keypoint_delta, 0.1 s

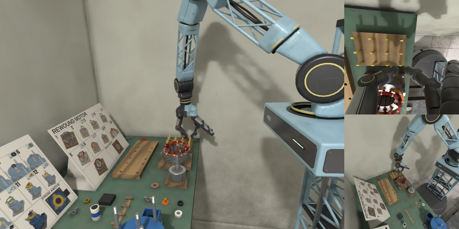R 77 441 1032, 9 100 -1, 98 -9 -17, 13, tips 0 -20 176, 30 118 163, 0 17 178, -30 124 157. Base. Camera 1292, -1 30 95, 100 4 0

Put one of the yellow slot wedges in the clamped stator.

R500503500t500500500i500507494m500500500r500501500 B500500500
